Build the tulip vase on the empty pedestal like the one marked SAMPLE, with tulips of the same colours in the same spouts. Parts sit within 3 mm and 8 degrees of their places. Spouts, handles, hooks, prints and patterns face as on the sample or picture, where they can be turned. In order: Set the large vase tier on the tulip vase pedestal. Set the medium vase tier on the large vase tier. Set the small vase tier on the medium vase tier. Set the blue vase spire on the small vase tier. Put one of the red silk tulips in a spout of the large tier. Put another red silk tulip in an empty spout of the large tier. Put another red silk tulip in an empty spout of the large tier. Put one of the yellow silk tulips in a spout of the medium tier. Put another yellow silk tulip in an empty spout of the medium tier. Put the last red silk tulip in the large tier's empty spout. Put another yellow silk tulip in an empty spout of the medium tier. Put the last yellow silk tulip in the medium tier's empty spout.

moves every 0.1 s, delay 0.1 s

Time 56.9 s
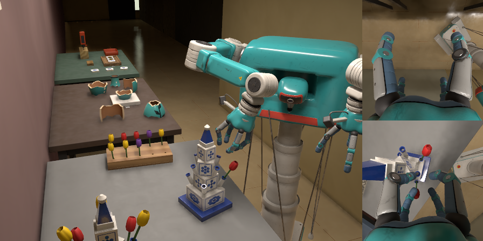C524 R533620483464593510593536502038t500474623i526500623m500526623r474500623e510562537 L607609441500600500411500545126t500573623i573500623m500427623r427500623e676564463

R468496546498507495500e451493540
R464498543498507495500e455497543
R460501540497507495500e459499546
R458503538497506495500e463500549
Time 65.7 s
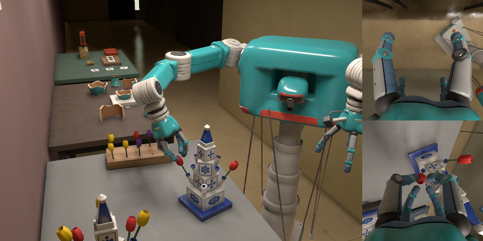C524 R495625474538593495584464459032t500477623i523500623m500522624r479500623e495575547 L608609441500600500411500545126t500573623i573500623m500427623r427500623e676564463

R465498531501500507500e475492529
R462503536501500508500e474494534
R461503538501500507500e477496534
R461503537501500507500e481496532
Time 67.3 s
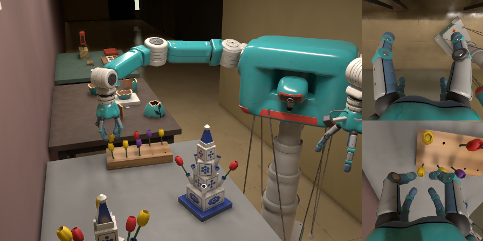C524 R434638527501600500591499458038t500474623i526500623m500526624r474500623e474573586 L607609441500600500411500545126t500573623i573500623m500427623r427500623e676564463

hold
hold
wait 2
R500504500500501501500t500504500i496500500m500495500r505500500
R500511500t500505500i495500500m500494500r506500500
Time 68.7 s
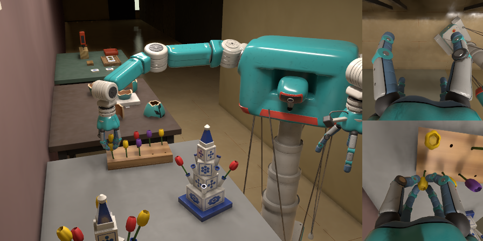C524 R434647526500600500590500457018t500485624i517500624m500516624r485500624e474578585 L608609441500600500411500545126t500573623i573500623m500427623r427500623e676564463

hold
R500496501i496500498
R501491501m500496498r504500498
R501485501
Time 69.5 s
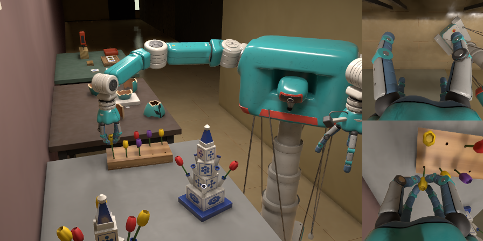C524 R437639525500600498590499457017t500485623i516500623m500515623r486500623e474573588 L607609441500600500411500545126t500573623i573500623m500427623r427500623e676564463

R539476479494500496500e500487505
R543478478494500496500e501486504
R543478478494500496500
R543477477494499496500
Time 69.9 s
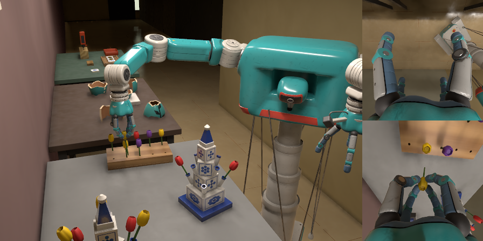C524 R454629516506599490590491458017t500485623i516500623m500515623r486500623e474567589 L607609441500600500411500545126t500573623i573500623m500427623r427500623e676564463

R542477477494500495500
R543478477494500495500
R543478478494500496500
R543477477493500496500e503492491
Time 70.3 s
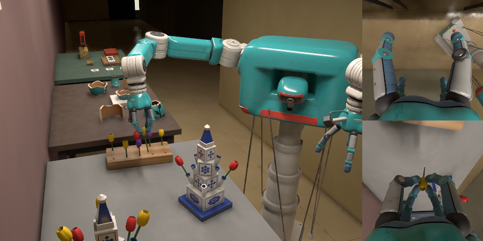C524 R472620505512598482589481459017t500485623i516500623m500515623r486500623e475565587 L607609441500600500411500545126t500573623i573500623m500427623r427500623e676564463

R542478477493500496500e504491488
R542478478494500496500
R542478478494500496500
R539479479494500496500
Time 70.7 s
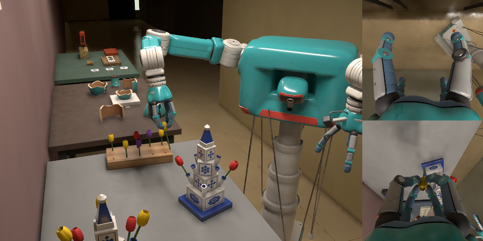C524 R490611495518595473588472461017t500485623i516500623m500515623r486500623e477562582 L607609441500600500411500545126t500573623i573500623m500427623r427500623e676564463

R535483481495499496500
R526491486496499497500
R516497491497500498500
R508499496
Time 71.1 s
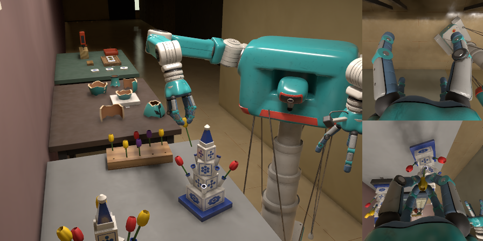C524 R504606488523592467587465464017t500485623i516500623m500515623r486500623e478562577 L608609441500600500411500545126t500573623i573500623m500427623r427500623e676564463

hold
hold
hold
R500503503497502502500
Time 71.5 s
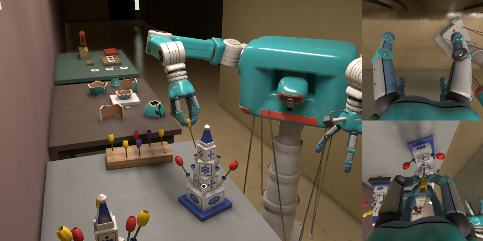C524 R505606487523591466586465464017t500485623i516500623m500515623r486500623e478562576 L607609441500600500411500545126t500573623i573500623m500427623r427500623e676564463

R501506505494503504500
R502507503495502503500
R503507500
R503509497e501501496
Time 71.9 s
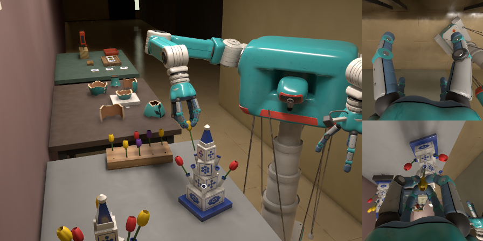C524 R506609487519590460587466464017t500485623i516500623m500515623r486500623e477563579 L608609441500600500411500545126t500573623i573500623m500427623r427500623e676564463

R503510496
R504510496
R504511497
R503509497
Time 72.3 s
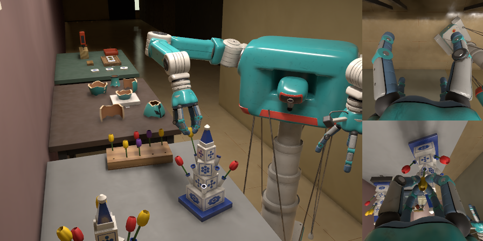C524 R507614485519590460587466464017t500485623i516500623m500515623r486500623e478564577 L607609441500600500411500545126t500573623i573500623m500427623r427500623e676564463

R502507498
R502503499
hold
hold
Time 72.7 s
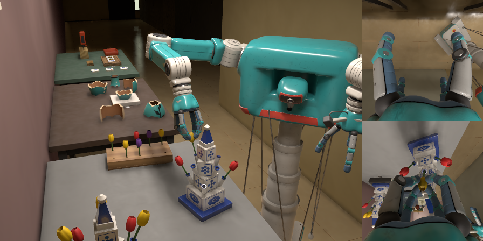C524 R507616484519590460587466464017t500485623i516500623m500515623r486500623e478565576 L607609441500600500411500545126t500573623i573500623m500427623r427500623e676564463

hold
R500499501t500501499i498500499m500498499r502500499
Rt500499500i499500500m500499500r501500500
Rt500498500i502500500m500501500r498500500
R500497501t500497500i503500500m500503500r497500500
R499491504t500496500i504500500m500504500r496500500
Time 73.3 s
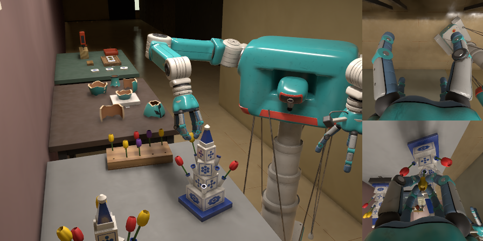C524 R507617484519590460587466464019t500483623i518500623m500516624r484500623e478566576 L607609441500600500411500545126t500573623i573500623m500427623r427500623e676564463

R497486508t500492500i508500500m500509500r491500500
R491485513501500501500m500509500r491500500
R483489518502500502500t500495500
R472498525504500502500
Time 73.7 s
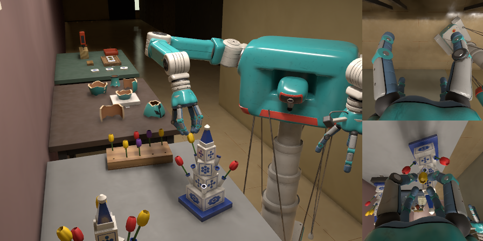C524 R504612488518590461587467463035t500476623i524500623m500524623r476500623e477563581 L608609441500600500411500545126t500573623i573500623m500427623r427500623e676564463

R463507531506500502500
R459511533507500503500e495499526
R459511533507499503500e497496522
R458511534507499503500e497500522
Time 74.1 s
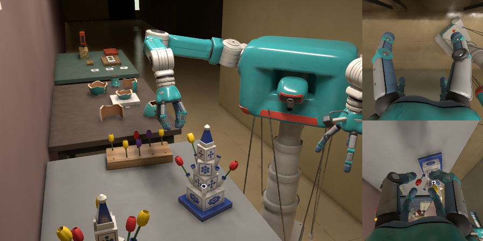C524 R488615501515594469588473461039t500474623i526500623m500526623r474500623e474563591 L607609441500600500411500545126t500573623i573500623m500427623r427500623e676564463

R458511534507500503500e497503519
R458511534507500504500e498502517
R458511533507500504500e499501515
R458512533507500503500e500500513
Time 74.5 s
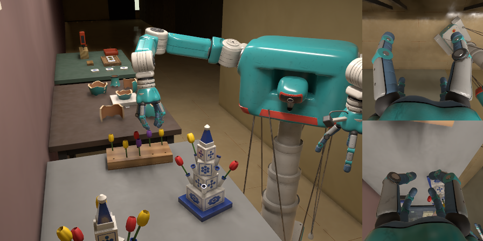C524 R470621515510597479589482459039t500474623i526500623m500526623r474500623e474563599 L607609441500600500411500545126t500573623i573500623m500427623r427500623e676564463

R458511533507500503500e500501512
R458511533507499504500
R458511534507499504500
R458512534507500503500
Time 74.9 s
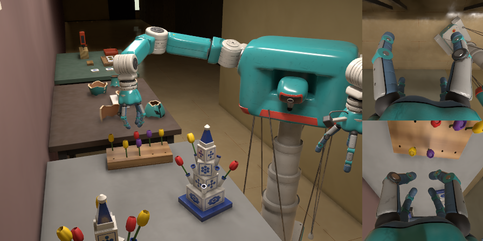C524 R451626529505599489590491458039t500474623i526500623m500526623r474500623e473565603 L607609441500600500411500545126t500573623i573500623m500427623r427500623e676564463

R459512532506500503500
R463515529506500503500
R469518525505500503500
R481518515503500502500
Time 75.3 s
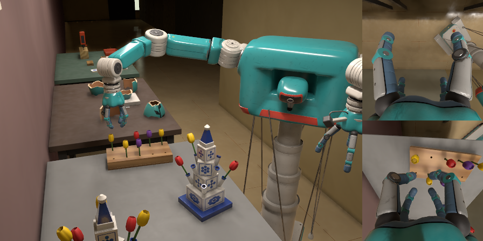C524 R434633542501600498591498458039t500474623i526500623m500526623r474500623e473568603 L607609441500600500411500545126t500573623i573500623m500427623r427500623e676564463

R493516506
R499509502
hold
hold
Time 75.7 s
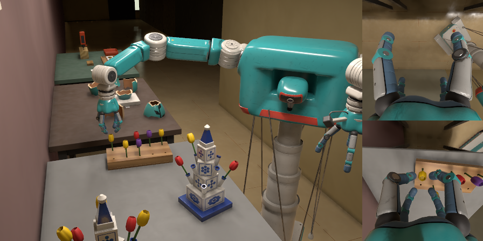C524 R430639545500600500591500458039t500474623i526500623m500526623r474500623e472570603 L607609441500600500411500545126t500573623i573500623m500427623r427500623e676564463

hold
hold
R501505499t500503500i496500500m500495500r504500500
R501512499t500504500i495500500m500494500r505500500
R501518500t500504500i495500500r505500500
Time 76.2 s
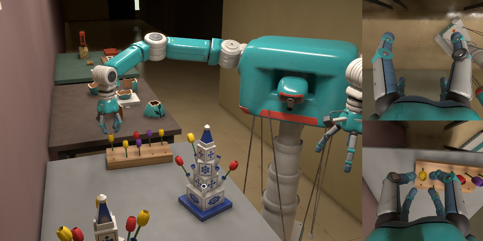C524 R431641545500600500591500458035t500476623i524500623m500524623r475500623e472572602 L608609441500600500411500545126t500573623i573500623m500427623r427500623e676564463

R501519500t500504501i495500500m500494500r505500500e499507495
R501514500t500504501i495500500m500494500r505500500e500502495
R500506500t500505500i495500500m500494500r505500500e500500496
Rt500506500i495500500m500494500r506500500e500502500
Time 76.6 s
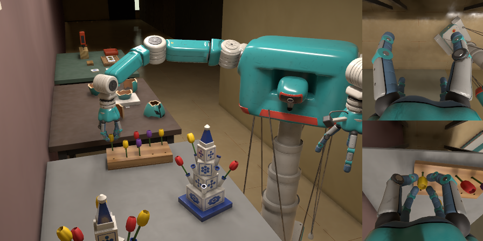C524 R431648544500600500591500458024t500481624i519500623m500518624r481500623e472573601 L607609441500600500411500545126t500573623i573500623m500427623r427500623e676564463

Rt500506500i495500500m500494500r506500500
Rt500500499i499500500m500499500r506500500
Rt500504498i495500498m500494497r504500498
Ri494500497m500493496r505500497
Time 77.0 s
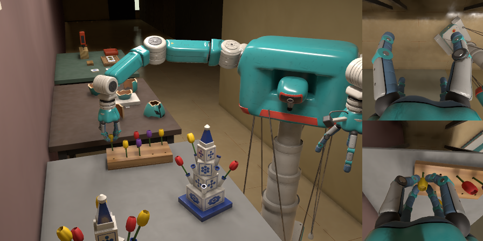C524 R431648544500600500591500458019t500483624i517500624m500516625r485500624e472574601 L607609441500600500411500545126t500573623i573500623m500427623r427500623e676564463

R501496501t500505498r504500497
R501491501
R500484501
R502478500i495500498
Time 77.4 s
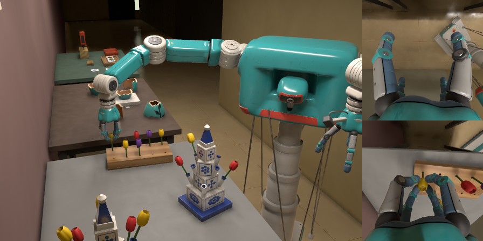C524 R431646545500600500591500458017t500484623i516500623m500515624r485500623e472572601 L607609441500600500411500545126t500573623i573500623m500427623r427500623e676564463

R510469495499500501500
R519462490499500502500
R526459486498500504500
R530459484498500504500
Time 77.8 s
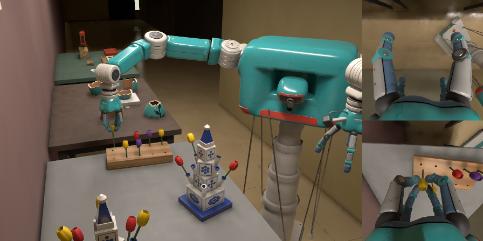C524 R436632541498600499591501458017t500484623i516500623m500514623r486500623e473566605 L607609441500600500411500545126t500573623i573500623m500427623r427500623e676564463

R532459483497500504500
R533460482497500504500
R536464480497500504500e503485497
R539469478497500503500
